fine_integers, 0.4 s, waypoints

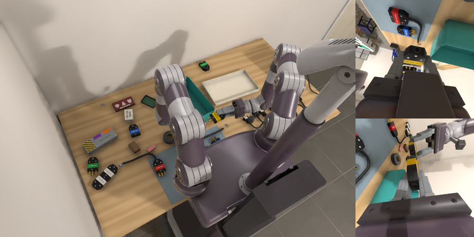R 320 -141 998, 28 92 -26, 12 23 97, 23. L 319 8 977, -11 -67 -73, 99 -4 -12, 49. Base. Camera -182 441 2044, 45 -31 -84, -47 -88 7
32050,-14089,99813,4006,23441,18132,2271,31938,809,97663,18208,18328,-8302,4916,0,0,0

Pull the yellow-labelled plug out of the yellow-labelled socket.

32110,-14877,100243,4004,23433,18138,0,31482,2068,97598,18713,17996,-8350,3924,25,15,-6
